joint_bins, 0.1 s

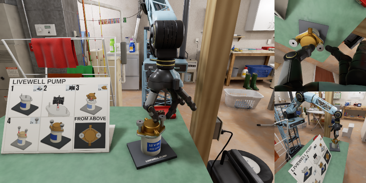R joints 5 52 17 66 -15 64 -115, 902 68 1035, 0 0 -100, -62 78 0, 33, tips 0 -29 176, 30 123 159, 0 27 178, -30 124 157. Torso joints 564. Base. Camera 1400 73 1316, -92 -18 -36, -19 98 -1

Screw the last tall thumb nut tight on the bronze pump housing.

131 129 135 127 122 129 99 53 128 129 128 128 128 128 128 127 128 128 128 128 128 128 128 128
